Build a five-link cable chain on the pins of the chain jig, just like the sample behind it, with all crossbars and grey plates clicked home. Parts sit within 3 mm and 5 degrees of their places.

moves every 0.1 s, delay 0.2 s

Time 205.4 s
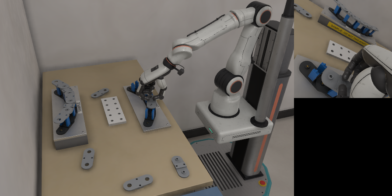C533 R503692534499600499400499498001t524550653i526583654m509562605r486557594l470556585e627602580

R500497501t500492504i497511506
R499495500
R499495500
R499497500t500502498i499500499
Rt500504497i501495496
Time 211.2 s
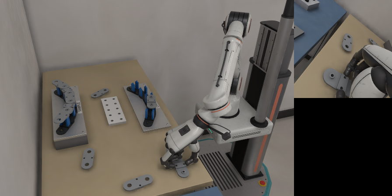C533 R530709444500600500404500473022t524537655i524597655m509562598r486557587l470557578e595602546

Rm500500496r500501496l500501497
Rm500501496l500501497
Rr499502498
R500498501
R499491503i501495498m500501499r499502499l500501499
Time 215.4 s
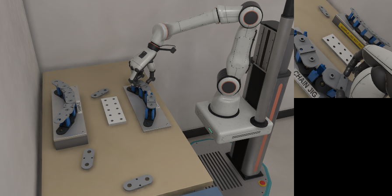C533 R492690566500600499416499446023t524537655i524597656m509564589r485560580l469560572e614599568

R501505500
R500504500
R500504501
hold
R501501500
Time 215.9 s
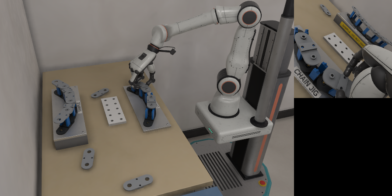C533 R492693566501600499416500445023t524537655i524597656m509564589r485560580l469560572e613598568

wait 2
Rt500504498i501496499r500501499
Rt500501500i500499500r500500499
Rt500499500i500501500r500499500
Rt500499500r500500501
Rt500498500i500502500
Rt500498500i500502500
Rt499496501i499504502
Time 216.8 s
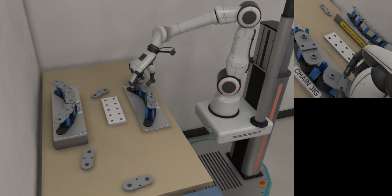C533 R492693566501600499416500445025t524535655i524599656m509564589r486560580l469560572e613598568

Rt499497502i499502502m500499502r500499501l500499501
Rm500499507r500500504l501498505
Rm500499508r500499506l500498504
R500499500i500501500m500500509r500499505l501498508
R500496500500501501500m500500508r500496506l500499505
R500493500m500499507r500497505l500500504
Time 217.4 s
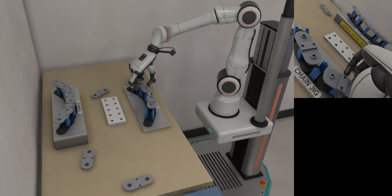C533 R492694566501600499416500445030t523531657i523601658m509563595r486560584l469558576e613598568

R500491500r500499506l501500502
R499491500501500501500r500500503l501500502
Rm500500501r500500502l501500502
R500498500r500500501l500499502
hold
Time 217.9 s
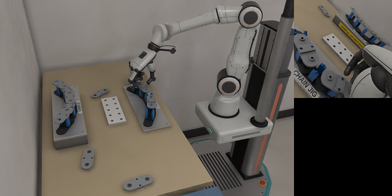C533 R492690566499600500416499446030t523531657i523603658m509562605r486557592l469557582e614599568

Rt501505498i501494499l501499502
Rt502511498i502489499
Rt501511498i501489499
Ri501490499
Rt500507500
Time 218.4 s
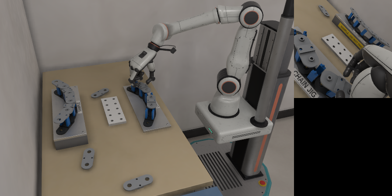C533 R492690566499600500416499446019t524538655i524595657m509562605r486557593l470556585e615599568

Rt500506500i500495500
Rt500497499i500498499l500500499
Rt501503497i502490496m500500497r500501497l500500497
Rt501500500i500498500m500500501r500501500l500499500
Rt500504501m500500501r500500501l500500501
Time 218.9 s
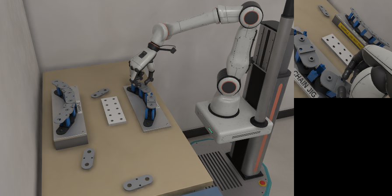C533 R492690566499600500416499446009t524544654i525587656m509562605r486557593l470556584e615599568

Rt500505500i500498500m500500501r500500501l501500500
Rt501512496i502489495m500500496r500500496l501501497
R501501500t500501500i500501500m500500501r500500501l501500500
R501504500i499505502r500500502l500500502
R501507500t499494503
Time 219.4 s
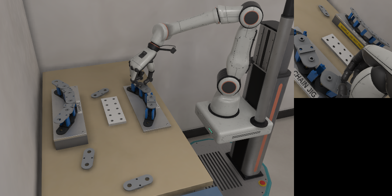C533 R492690566499600500416499446000t525554652i527577653m509561603r486557591l470556582e615599568

R502508500l500500501
R502510500
R502513500t500498501i499502502
R503514500500500499500i499503503
Rt500497503i499503504
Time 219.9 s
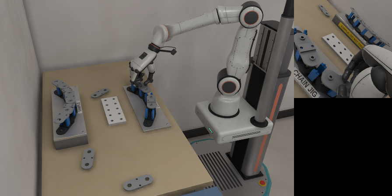C533 R492692566498600500416498446001t524550653i526583654m509561606r486557594l470555585e614599568

R502509500t500495503i499506504
R502504500t500494503i498506505
R501499500t500493503i498507505
R500493500t500493503i498508505
R499493500t500496502
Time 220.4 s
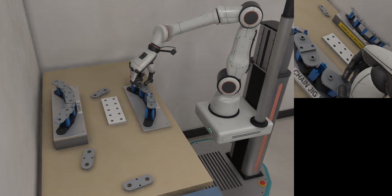C533 R492691566499600499416499446004t524548654i525584655m509561606r486557594l470555585e614599568

R499496500t500501500i500502500
R500498500t500503499i501497498
Ri501496497
Rt500502499
R500496499t500494499i499505499
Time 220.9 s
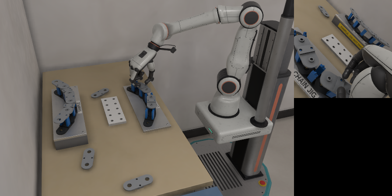C533 R492689566499600500416499446010t524545655i525590658m509561606r486557594l470555585e615599568

R498490497t499488501i498511500
R494489488500501500500t499486502i498513502
R488495474500504500500
R482500462500506500500
R477502452500507500500
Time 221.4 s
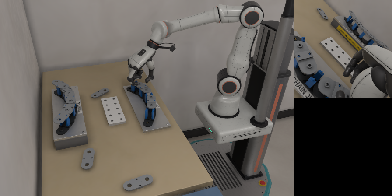C533 R490686562499600500415499447026t523533656i523600658m509561606r486557594l470555585e615599568

R475504447500507501500
R475504445499507502500
R475503445499507502500
R475503445499507501500
R475503445499507501500
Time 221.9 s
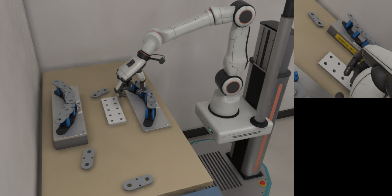C533 R477688535501600501409501459030t523531657i523602658m509561606r486557594l470555585e605598570

R474503444499507502500
R474504445499507502500
R475504445499507502500
R475503446499507502500
R475503446499508502500
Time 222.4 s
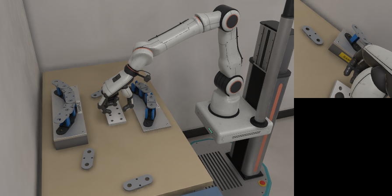C533 R462690504501600501404501472030t523531657i523602658m509561606r486557594l470555585e585601562

R474504445499508501500
R474504445499507501500
R474506446499507502500
R476509448499508502500
R478514453499508501500
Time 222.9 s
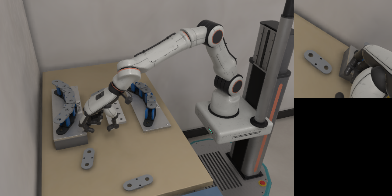C533 R448692474501600501401501486030t523531657i523602658m509561606r486557594l470555585e566611544

R483521464499505501500
R489523478
R495520490
R497513497
R499505501
